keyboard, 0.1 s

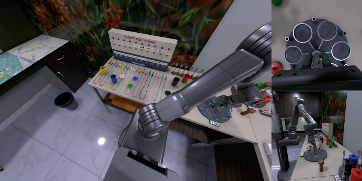R 634 635 308, 9 97 23, 93 0 -37, 26. Base. Camera 699, 0 82 57, 100 0 0

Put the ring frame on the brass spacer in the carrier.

> z14
